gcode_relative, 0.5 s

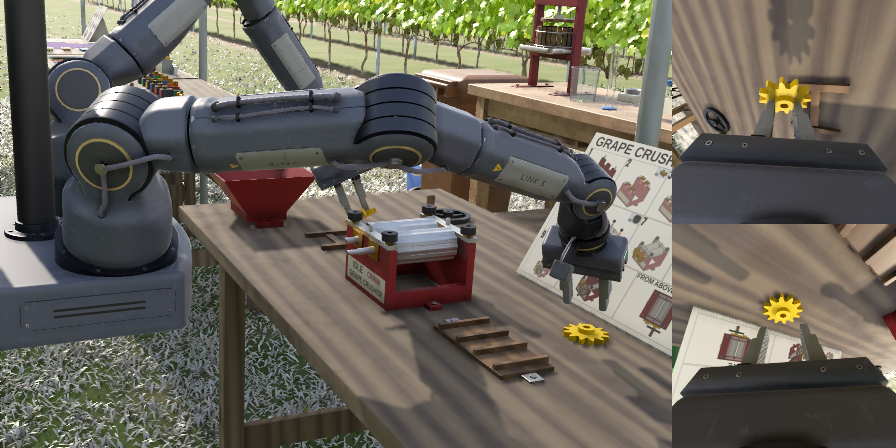R 728 -294 74, 39 31 -87, -62 78 0, 42. L 599 262 81, 41 4 -91, -90 18 -39, 23. Base. Camera -107 -1262 519, 38 88 -27, 92 -39 4

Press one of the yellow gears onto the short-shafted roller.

T1 G91 G1 X-0.1 Y-0.4 Z-0.1
T2 G91 G1 X-111.7 Y-79.4 Z-4.4 A-16.0 B-0.1 C32.7 S0.0
